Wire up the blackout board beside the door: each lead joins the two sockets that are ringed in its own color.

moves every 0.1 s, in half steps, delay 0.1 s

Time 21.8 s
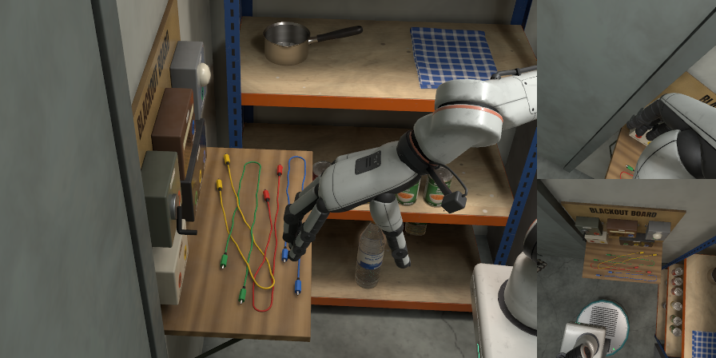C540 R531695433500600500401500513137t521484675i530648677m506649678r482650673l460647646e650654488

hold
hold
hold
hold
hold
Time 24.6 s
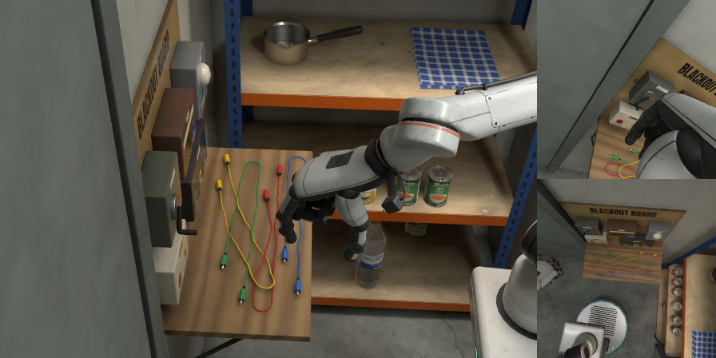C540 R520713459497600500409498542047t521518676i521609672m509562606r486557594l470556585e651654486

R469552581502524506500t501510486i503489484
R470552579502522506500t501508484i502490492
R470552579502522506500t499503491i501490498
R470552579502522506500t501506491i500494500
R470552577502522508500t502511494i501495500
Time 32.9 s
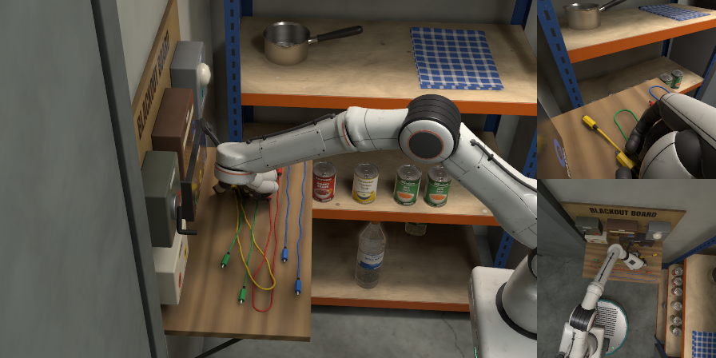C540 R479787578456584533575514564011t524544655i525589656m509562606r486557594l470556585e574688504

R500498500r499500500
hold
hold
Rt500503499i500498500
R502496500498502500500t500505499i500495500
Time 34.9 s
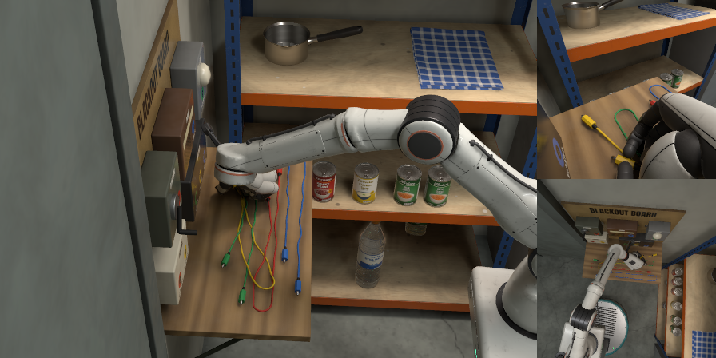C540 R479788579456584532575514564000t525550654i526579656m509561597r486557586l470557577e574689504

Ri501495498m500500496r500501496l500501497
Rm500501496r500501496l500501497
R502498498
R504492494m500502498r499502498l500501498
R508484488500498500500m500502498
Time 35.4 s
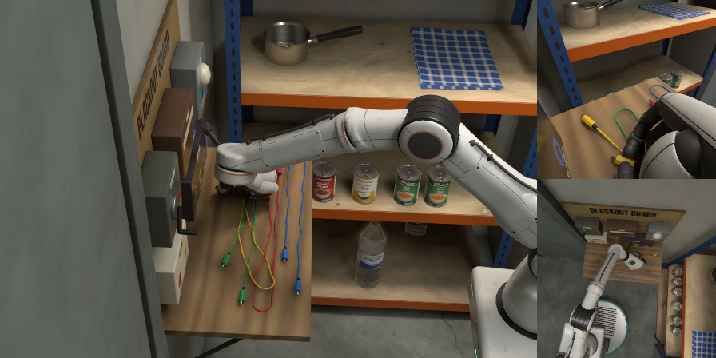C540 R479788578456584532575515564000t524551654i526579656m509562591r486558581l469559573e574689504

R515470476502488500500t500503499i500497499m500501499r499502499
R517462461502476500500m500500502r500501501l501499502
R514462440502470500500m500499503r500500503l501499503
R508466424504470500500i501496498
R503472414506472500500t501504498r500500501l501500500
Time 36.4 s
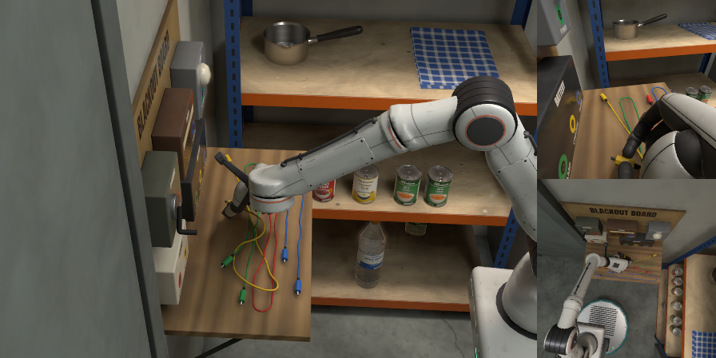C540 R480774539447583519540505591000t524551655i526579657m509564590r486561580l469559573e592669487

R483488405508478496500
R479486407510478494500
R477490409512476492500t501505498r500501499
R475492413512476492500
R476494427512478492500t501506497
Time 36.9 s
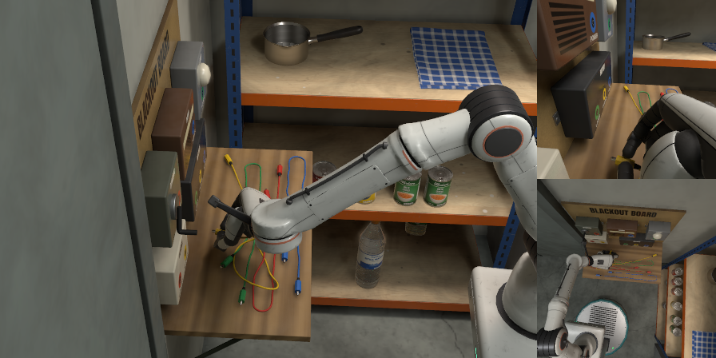C540 R475772516448584517522493597000t524551655i526579657m509564589r486561580l469559573e592669478

R476494443512478492500t501504498i500496498
R481498463510482494500t501505498i500495497
R487498482506486496500t501504498
R494496494502492498500i501496498
Rt501503499i501497499m500500502r500499502l501499502
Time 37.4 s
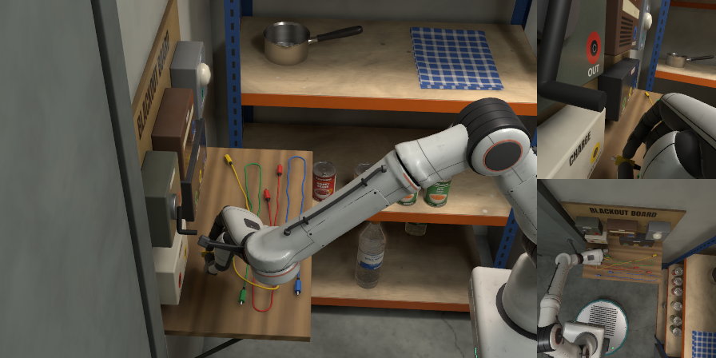C540 R469771504451586517505483598000t524551655i526579657m509564589r486561580l469559573e590670474

Rm500499504r500498503
Rl501499503
Ri500497498m500499503r500499502
hold
R502498504
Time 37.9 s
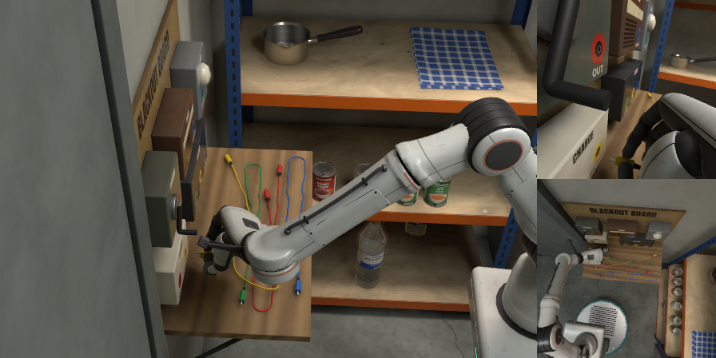C540 R469771504451586517505483598000t524551655i526579657m509562594r486559584l469558576e591670475

hold
hold
hold
hold
hold
R496498502502500504500
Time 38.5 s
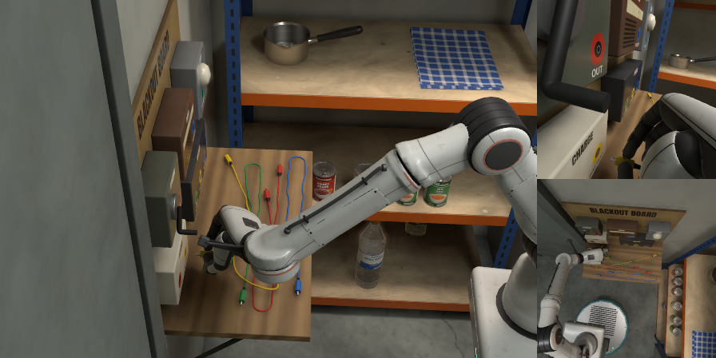C540 R469771504451585517505483598000t524551655i526579657m509562594r486559584l469558576e591670475

R488496504502502506500
R484498504
R484498504
R488498502
R490496502500500502500
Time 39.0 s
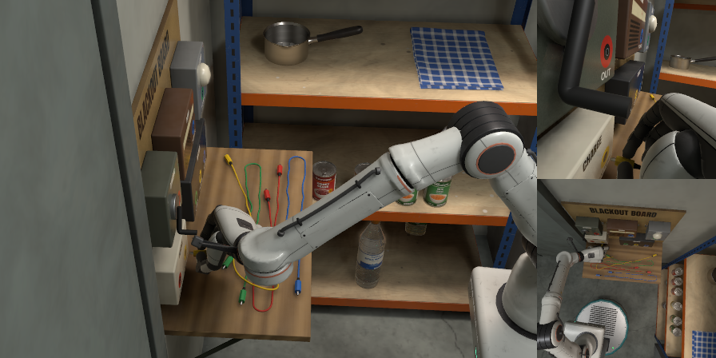C540 R465770505449584518506483598000t524551655i526579657m509562594r486559584l469558576e588672474

R494498502
R494500502
R498498500
hold
hold
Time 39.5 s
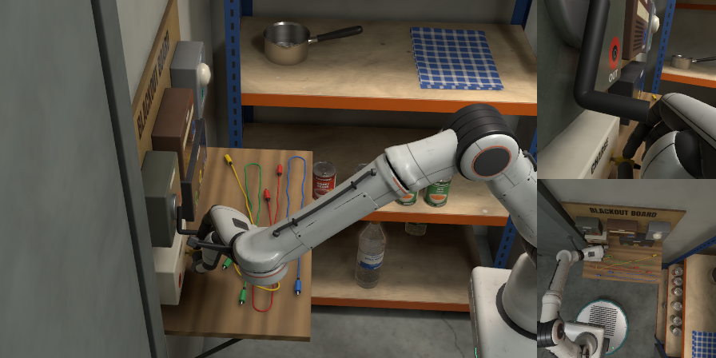C540 R463770505449584518506483598000t524551655i526579657m509562594r486559584l469558576e587673474

hold
Rt501504498i501496498m500500501r500500501l501499501
Rt501507496i501493496
Rt501511495i502490495m500501499r499501499l500500499
R500498502m500501497r499501497l500501498
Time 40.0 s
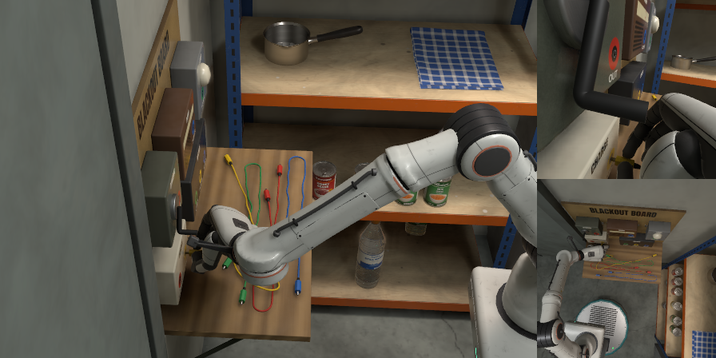C540 R463770505449584518506483598000t524551655i526579657m509563594r486560584l469558576e587673474

Rt501512495i502489494m500501496r499501496l500501497
Rm500501497r500501497l500501497
R498498500m500501498l500501498
R496500502
R494500502t502514493i503486492m500500499r500501499
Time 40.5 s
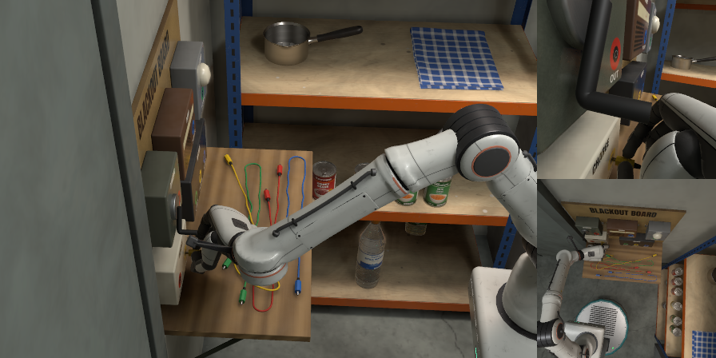C540 R463771505449584518506483598000t524552655i526580657m509564590r486561580l469559573e586673474

R494498502t502516492i503484491
R492494500t503518491i504482490
R490496498t504520489i504480488
R488500498t505522488i505478486
R488500500t505523487i505477485
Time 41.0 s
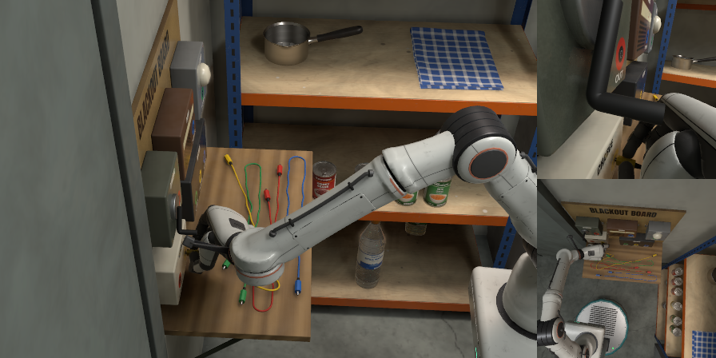C540 R461771505449584518507483598000t523552655i526580657m509564589r486561580l469559572e585674474

R490502504
R492500506
R490498506
R488498504
R488498502
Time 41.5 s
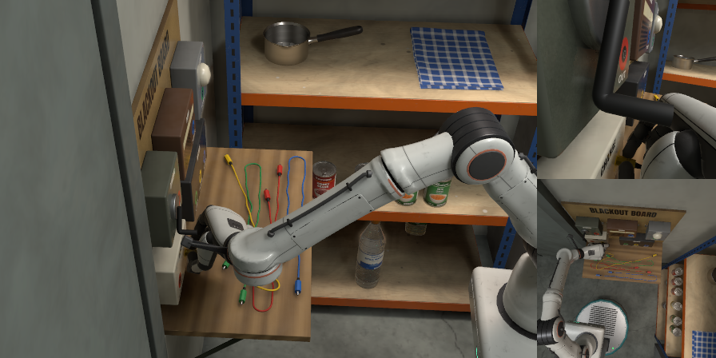C540 R461771505449584518507483598000t523552654i526579657m509564589r486561580l469559572e585675474

hold
hold
R496498502t502512494i502488493
R502498502t501500500i500499500
Rt500499500i500501500
R502498502t500498500i500502500
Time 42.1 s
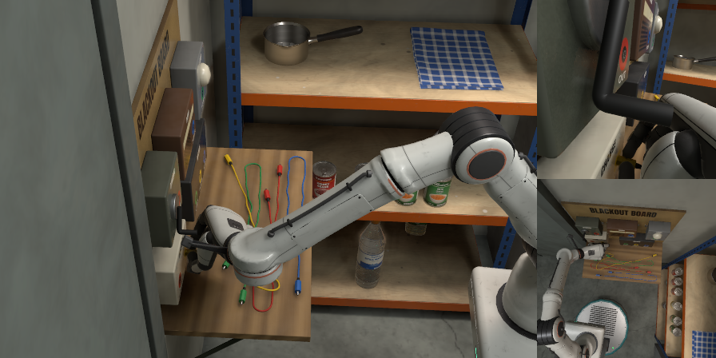C540 R461770505448584518506483598000t523551654i526580657m509564589r486561580l469559572e585674474

R502498500t500498500i500503500
R506494500t500497500i499503500
R510486498t501491500i499509500m500499506r500497504l501498503
R512476496t501493500i499509499m500499508r500496505l501497505
R518466497496508506500m500500508r500498509l501498507
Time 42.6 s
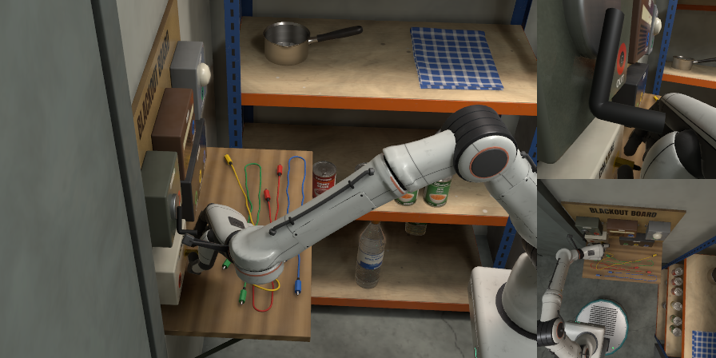C540 R462767504448583518507483598013t523543654i525590657m509563596r486558584l469556576e587673474

R526462503490516512500t501499500m500500508
R533470523486520516500m500499507r500500504l501500502
R539480547483524518500m499499506r500500503l500500502
R542494569484524516500r500500503l500500502
R541504585486520512500r500500503l500500502
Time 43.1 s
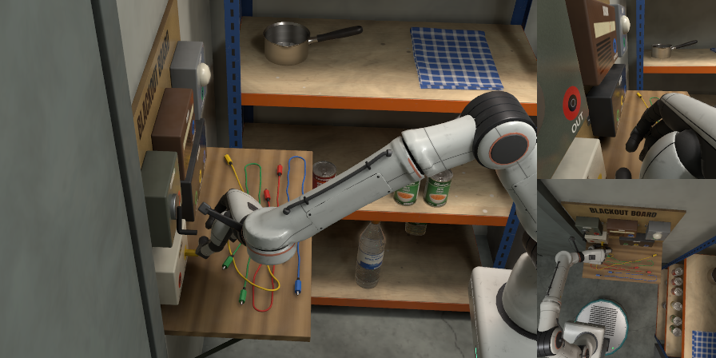C540 R471762515440578518528499596014t524542654i525592656m508562605r486558591l469556582e595667478

R539512597488518508500m500500501r500500503l501500502
R535514599490516504500r500499502l501500502
R531518601492514502500
R529518599492512500500i500499500l500499501
R525518599494510500500
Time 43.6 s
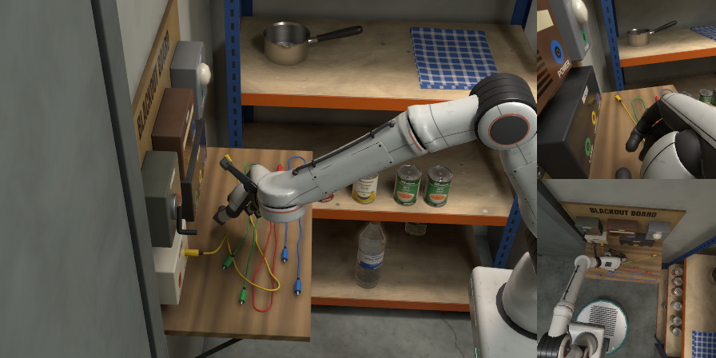C540 R479766540440578518539509592014t524542654i525592656m509561605r486557594l470556584e597666487

R521518599496510500500
R519518601496510498500
R515518599496510498500
R513518602496510498500
R511520602496510496500
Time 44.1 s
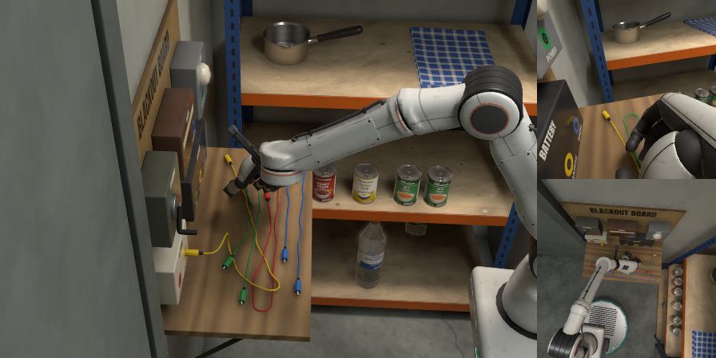C540 R483772568442579519547513587013t524542654i525591657m509561605r486557594l469555584e593669497

R509518602496510496500
R505518600496510496500
R501518592496510496500
R498516574498510496500
R496510550498510496500
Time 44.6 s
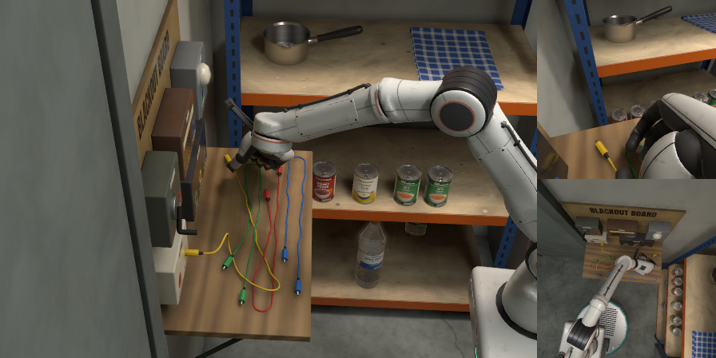C540 R484778594448583520555515582013t524542654i525591657m509561605r486557594l469555584e586678510

R495506528498508498500
R498502510
R500500502502502500500
hold
hold
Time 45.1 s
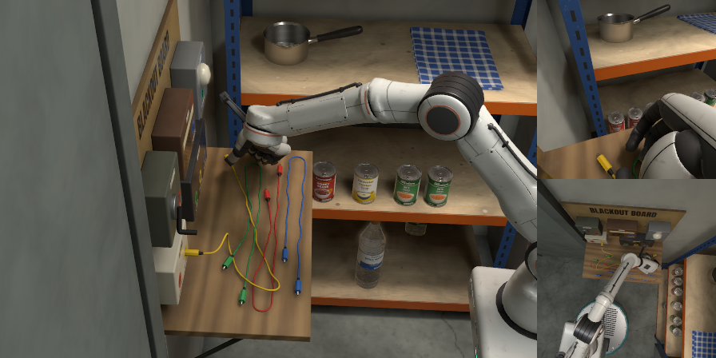C540 R483779598450584522558515580013t524542654i525591657m509561605r486557594l469555584e584682512

hold
hold
R502498496
hold
R500498496
hold
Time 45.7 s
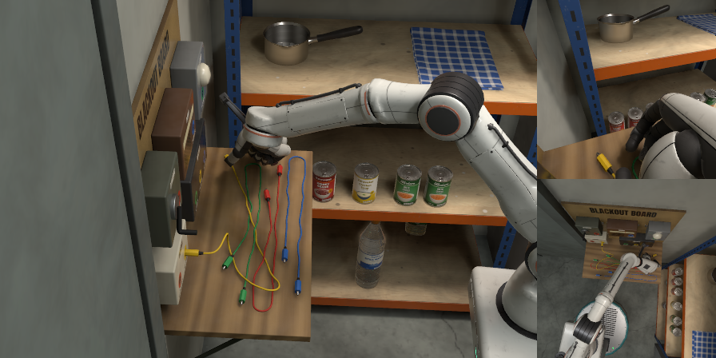C540 R483779597450584522558514580013t524542654i525591657m509561605r486557594l469555584e584682512

hold
R494506506500498500500
R486514514500496500500
R479520519500496498500
R477520519500496500500
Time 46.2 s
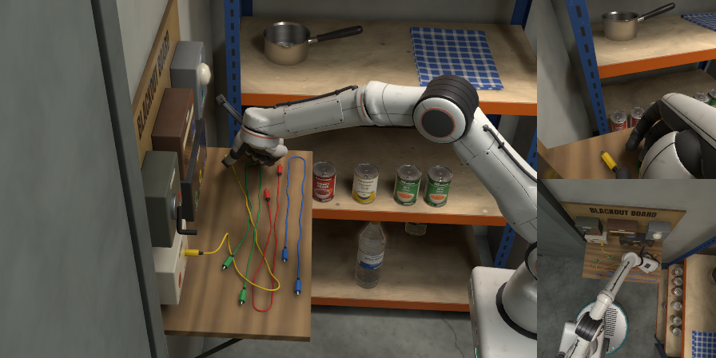C540 R480782600450584521557514581013t524542654i525591657m509561605r486557594l469555584e581686514

R479520517
R482518513500498500500
R488512508
R494504504
hold
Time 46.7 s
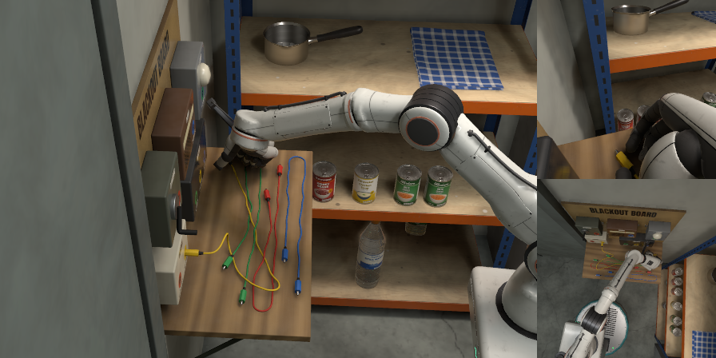C540 R475787603450584519556514582013t524542654i525591657m509561605r486557594l469555584e577692516

R500498500
R502498498
hold
Rt500502500i500497500
R502498498502500502500t500505500i500495500
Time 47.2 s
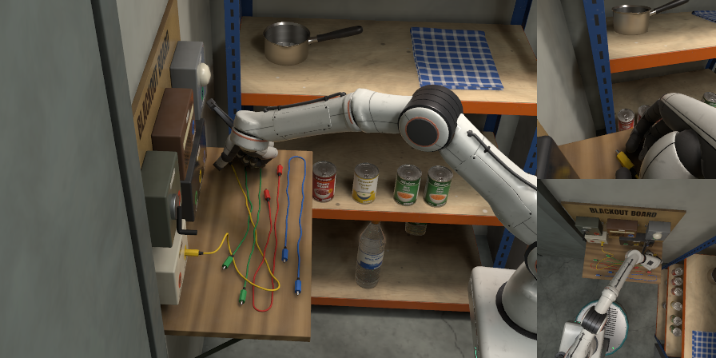C540 R475787603450584520555514582013t524543654i525591657m509561605r486557594l469555584e577692516

Ri500495500
Ri501495500
Rt500502500i501495500
Rt500502500i501495500
Rt500503500i500495500
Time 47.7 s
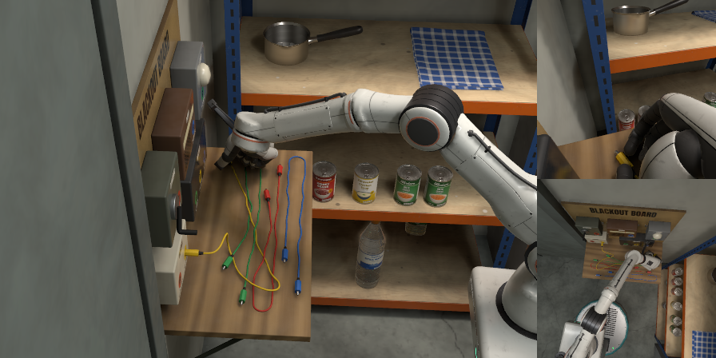C540 R475787603449584520555514582003t524548655i526583657m509561605r486557594l469555584e577691516

Rt500503500i500494500
Rt500504500i500499499
Rt500500499i500498498m500500499r500500499l501500500
R502500500t501502498i501497497m500500496r500500496l501501497
R502502500m500500495l501501496
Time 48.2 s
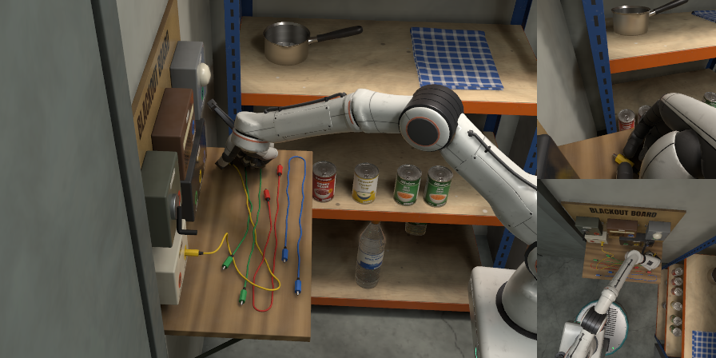C540 R475787603449584520555514582000t525549654i526580655m509562603r486557592l470556582e577691516

R500504498t500504498i500496499m500500495r500500496
R500504498m500500495r500500496l501501496
R502506498t500505498m500500496r500500496
Rt500506498i501496499m500500496r500501496l501501497
Rm500500496r500501496l500501497
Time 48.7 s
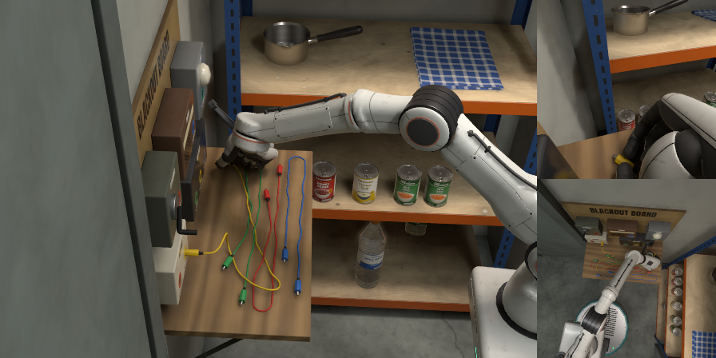C540 R475787603449584520555514582000t525549654i526579656m509562596r486557586l470557577e577691516

Rt500507498i501495499m500500496r500501496l500501497
Ri500494498m500500496r499501496l500501497
hold
Ri501494497m500501497r499502498l500501498
R502498498
R506492496m500502499r500502498
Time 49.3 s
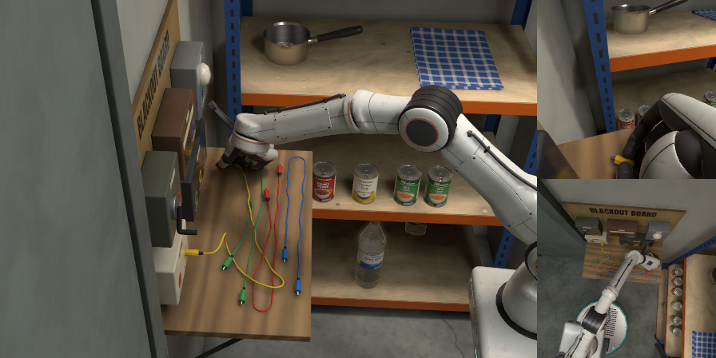C540 R475788603449584520555514582000t525550654i526579657m509562590r486559581l469559573e577692516

R510482490
R515468478508490498500t500504499i500496499
R515460462516482492500t500503499i500497499m500500502r500500502l501499502
R512458444520476491500m500499504r500500503l501499503
R504464430518474491500t501504498i501496497m500499503
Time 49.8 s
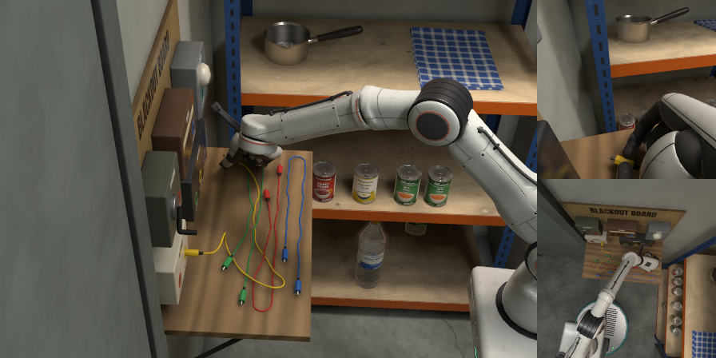C540 R478781597450584522548505588000t524551655i526579657m509564590r486560581l469559573e583682510

R498468420510474490500t501505498i501495497m500500501r499500500l501500500
R493468416504472492500m500501498r499501498l500500499
R490470420496470496500t501506497i501494497r500501497l500501498
R488474426490470498500m500501498
R486480442484472498500
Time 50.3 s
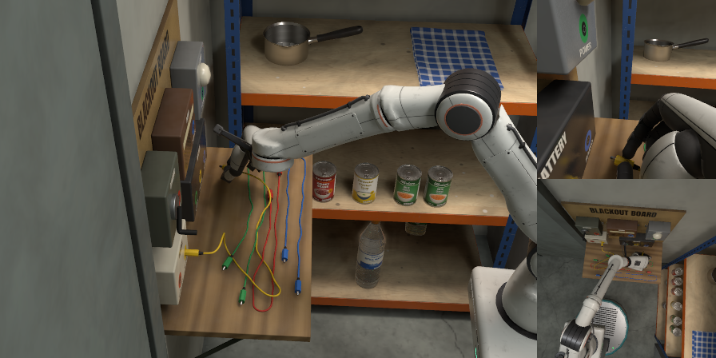C540 R476773575450586514523497597000t524551655i526579657m509564591r486561581l469559573e591672501

R485486458482474499500m500500499l500500499
R489492480486480502500
R492494492488486502500
hold
R500496502
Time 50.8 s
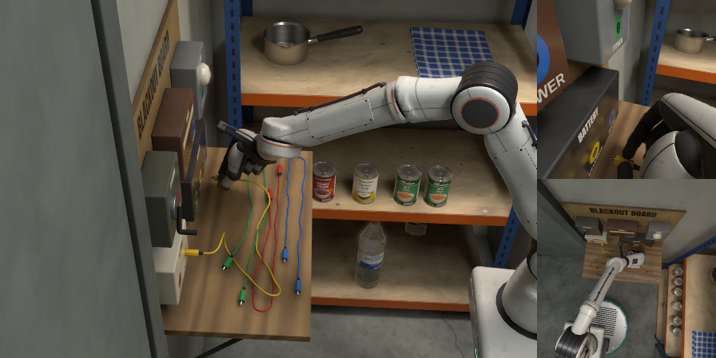C540 R473771566450586495505509599000t524551655i526579657m509564589r486561580l469559572e594670501

Rr499501499
Rt501504498i501496498r499500500
Rt500503499m500499502r500499502l501499502
Ri500497499m500499504r500499503l501499503
R498498500500494500500r500499503l501499503
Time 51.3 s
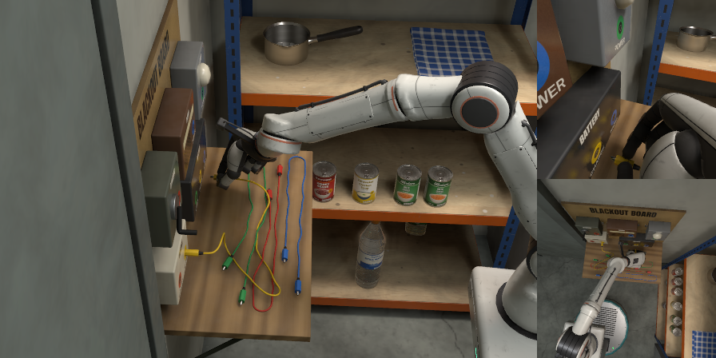C540 R473771566450586494505509599000t524551655i526579657m509563591r486560581l469559573e594670502

R488496502500488500500m500500503l501499502
R482496503500488500500
R484496502
R488498502500498500500
R490498500
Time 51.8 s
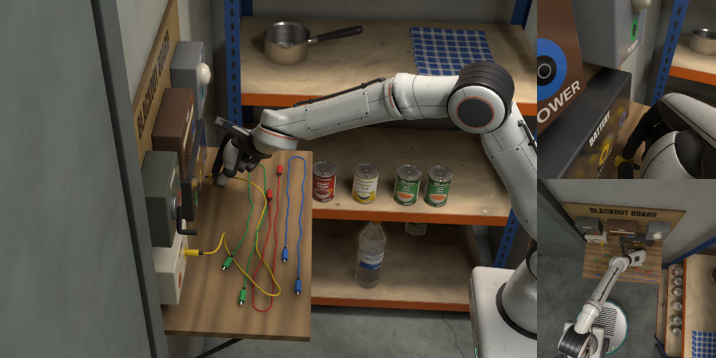C540 R469771566451586491497509600000t524551655i526579657m509563594r486559583l469557576e592672503

R492498500
R494496500
R496496500
hold
hold
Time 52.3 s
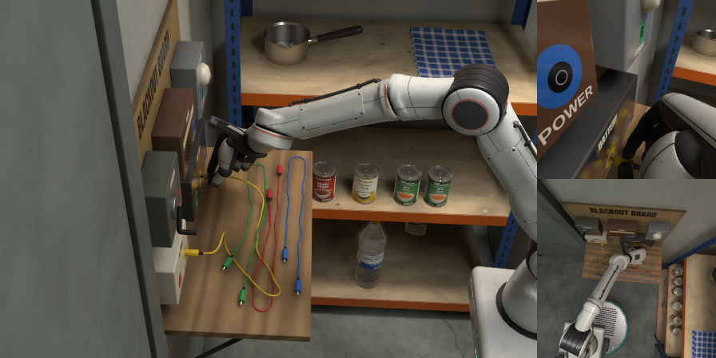C540 R467770567451586491497509600000t524551655i526579657m509563594r486559583l469557576e591672503

Rt501504498i501496497m500500501r500500501l501500501
Rt502507497i502492496
Rt502511495i502489494m500500499r500500499l501501499
R500500500m500501497r500501497l500501498
Rt502514494i502487493m500501496r500501496l500501497
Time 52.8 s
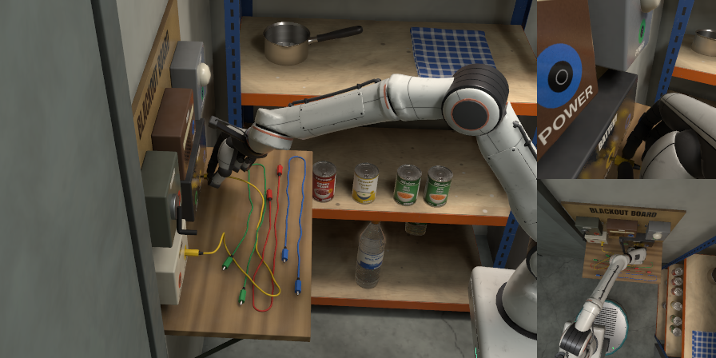C540 R467770567450586491497509600000t524551655i526579657m509563593r486560583l469558575e591673503

R498498498t502511495i502489494m500501496l500501498
R498498498t503514494i503487493r500501498
R496498498t503516492i503485491l500501499
R494498498t503518491i503483490
R490496498t504520490i504480488
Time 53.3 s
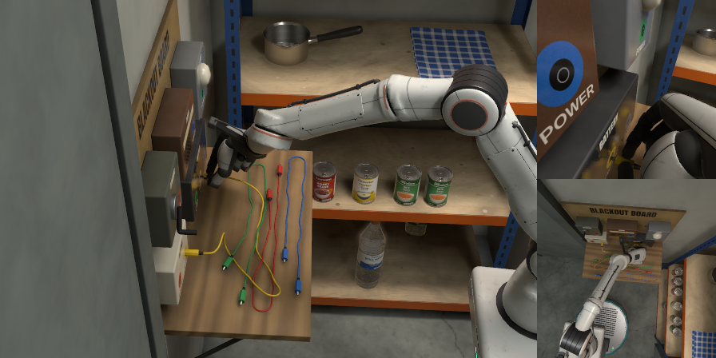C540 R466771567451586491497509600000t523551655i526579657m509564589r486561580l469559573e590673504

R488492498t505522488i503478485
R488492492i500476483
R490498494t506522488i504476484
R490500496
R490498498
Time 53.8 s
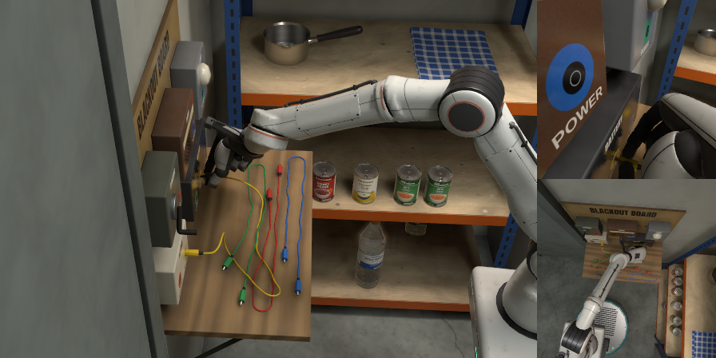C540 R465771567451587491498509600000t523553654i526579658m509564589r486561580l468560572e589674504

R488496500
R488494502
R488492500
R488494496
hold
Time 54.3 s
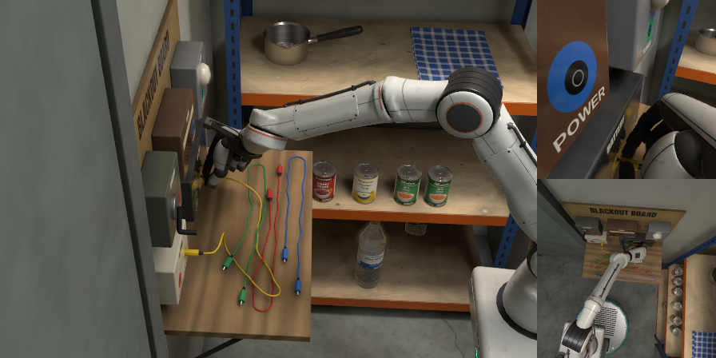C540 R464771567451587491497509600000t522552654i527579658m509564589r486561580l468560572e589675504

hold
R496494496t504517491i503482489
R502494496t502506498i501494497
R504494496t500499500i500501500
R504494496t500498500
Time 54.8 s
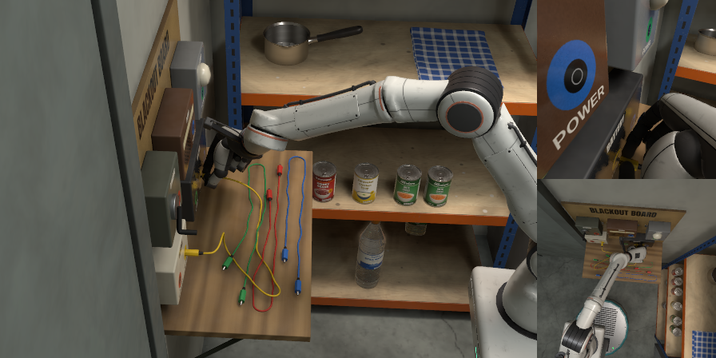C540 R464771567450586491497509600000t522552655i527579658m509564589r486561580l468560572e589674504

R510498494t500497500i500502500
R518504493t500497500i500502500
R524506493t500495500i499507499m500499502r500499502l500499502
R528506495t501494500i498508498m500499508r500498506l500500504
R522504497t502497500i498507498m500497511r500498505l501498505
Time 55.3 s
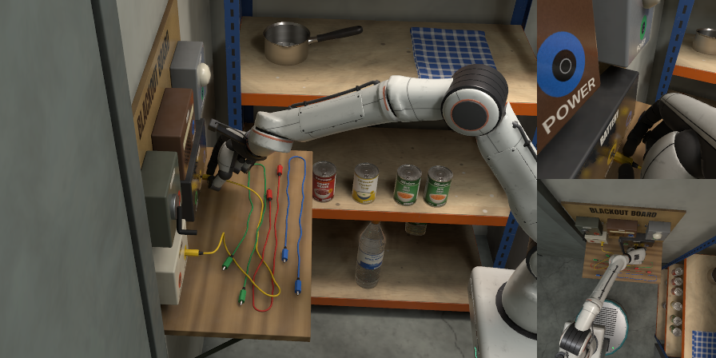C540 R468772565450586491497509600006t522547655i526586658m509563591r486560581l468559573e592671503

R514500498i499502499m500498510r500496506l502497508
Rt501500500i500499500m499500507r500497505
Rm499501505r500498505l500500504
Rl500500503
Rr500500503
